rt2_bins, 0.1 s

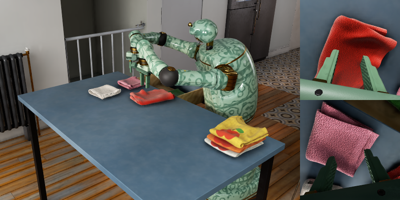R 581 -212 896, 2 3 -100, -96 27 -1, 50. L 543 51 903, 1 -1 -100, 50 -87 1, 40. Base. Camera 672 1763 1553, -8 -91 -40, -100 9 0

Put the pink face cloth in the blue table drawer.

0 132 125 127 129 129 114 140 128 128 128 128 128 128 163 128 128 128
